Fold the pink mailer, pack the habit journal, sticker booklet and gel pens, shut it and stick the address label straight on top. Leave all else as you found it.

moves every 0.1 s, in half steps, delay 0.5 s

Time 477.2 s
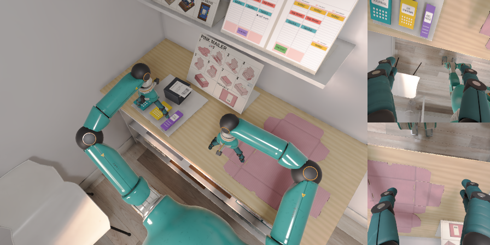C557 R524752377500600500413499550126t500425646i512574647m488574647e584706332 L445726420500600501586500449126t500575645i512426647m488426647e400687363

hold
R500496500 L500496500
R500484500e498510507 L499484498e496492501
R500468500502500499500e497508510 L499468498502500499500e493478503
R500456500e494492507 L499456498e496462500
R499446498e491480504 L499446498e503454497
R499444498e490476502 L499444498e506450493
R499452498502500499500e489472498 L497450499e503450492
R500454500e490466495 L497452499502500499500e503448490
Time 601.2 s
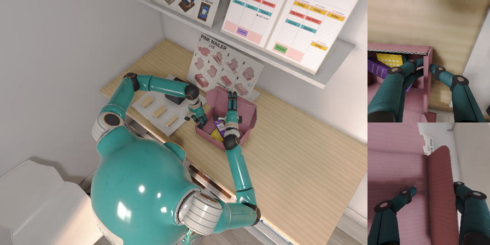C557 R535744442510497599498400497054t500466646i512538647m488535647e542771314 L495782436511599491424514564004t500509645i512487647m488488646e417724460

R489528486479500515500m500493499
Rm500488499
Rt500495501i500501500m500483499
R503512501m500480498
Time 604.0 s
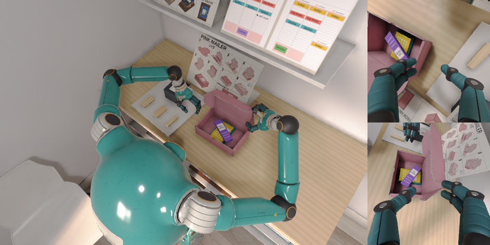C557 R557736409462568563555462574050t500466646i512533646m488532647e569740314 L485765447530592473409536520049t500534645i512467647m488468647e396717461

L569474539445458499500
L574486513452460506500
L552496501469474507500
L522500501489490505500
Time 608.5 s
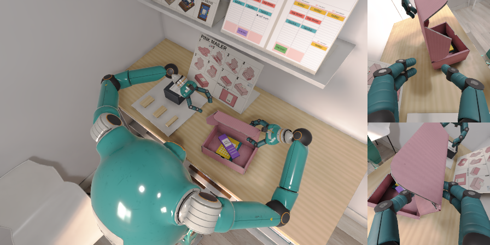C557 R555753401434558548528460587046t500467646i512527646m488533647e565748311 L503752442566558452428529437050t500534645i512467646m488467647e391723458

hold
Rt500499500i500501500m500501500
R502498503498496504500t500495500i500504500m500504500 L503498493497490502500
R507498503494492506500t500494500 L507496489495482503500
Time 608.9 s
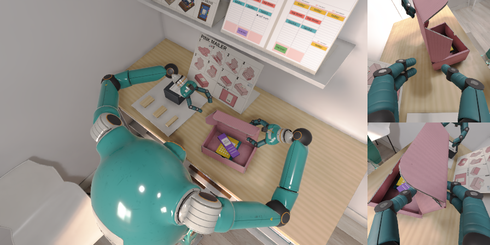C557 R555753401434558548527459587048t500467645i512532647m488533647e565748311 L503752442566558452428529437050t500534645i512467646m488467647e391723458

R512498500492496505500 L508496483492482503500
R516496495490502506500t500497500m500502500 L509498480492486503500
R522496493488508507500i500501500 L509498480493492504500e502488503
R525498491486510508500t500500501 L508498483495494503500
R527498490486510508500 L509500485495496503500
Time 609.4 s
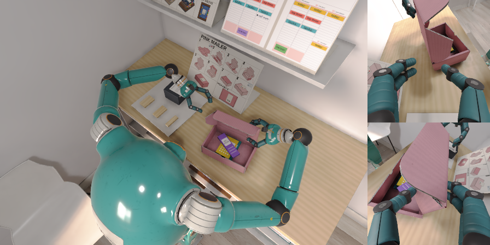C557 R555753402433557547527460588051t500465645i512534647m488533647e565748312 L503752442567558453430528435050t500534645i512467646m488467647e391723458

R525500491488510507500t500502501 L508502486
R517500497t500502500 L506500491
R506500499498502501500t500502500
hold
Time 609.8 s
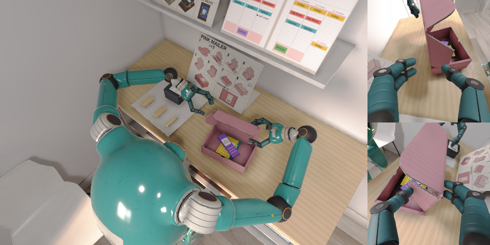C557 R558752401430557543529468590060t500460645i512536647m488536647e566745314 L505751438570557457436523426050t500534645i512467646m488467647e390721459

hold
hold
R497502499t500505500i500496500m500496500 L509504485500498500500
R497504499t500508498i500494499m500494499 L521508470
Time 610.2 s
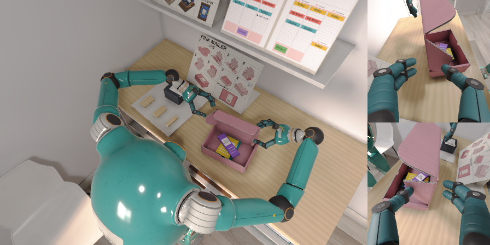C557 R563752399430557543536477590059t500461646i512537647m488537647e567743314 L507751435570558457437520425050t500534645i512467646m488467647e391720459

R498504501t500518496i500486498m500486498 L527504471502500499500
R499502503t500527492i500479495m500479495 L528500478
R499502506t500496501i500503501m500503501 L528498480502502499500
R498502504502498499500t500486503 L525500480505504497500
R490502492514488492500t500479504i500513502 L511500476517512489500
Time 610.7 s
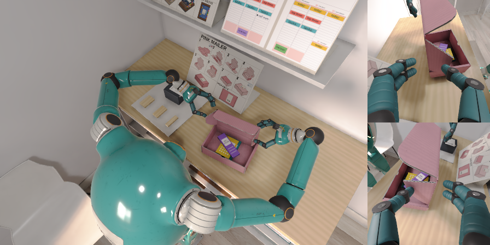C557 R563752399430557543536477590057t500462646i512536647m488536647e567743313 L508752434570558458438520424050t500534645i512467646m488467647e392721459

R480502479525478484500t500487502i500505501 L497504469527522483500
R475510471532472480500t500492501 L488512462533526482500t500499500
R473520468533472482500t500496501 L485520460533526482500
R474528466530476484500t500499500 L483528461529524482500
